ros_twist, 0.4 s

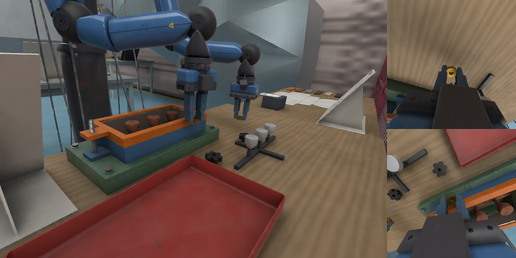R 466 -31 117, 0 -1 -100, -35 -94 1, 23. L 487 263 58, 0 0 -100, 99 12 0, 23. Base. Camera 754 -464 279, -52 78 -36, 82 57 5

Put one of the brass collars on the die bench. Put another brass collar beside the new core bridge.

right_twist: {linear: {x: 0.077, y: 0.126, z: -0.173}, angular: {x: 0.01, y: 0.01, z: -0.47}}
right_gripper: {position: 0.000}
left_twist: {linear: {x: 0.052, y: 0.072, z: -0.080}, angular: {x: 0.00, y: -0.01, z: -0.06}}
left_gripper: {position: 0.000}
cmd_vel: {linear: {x: 0.000, y: 0.000}, angular: {z: 0.000}}
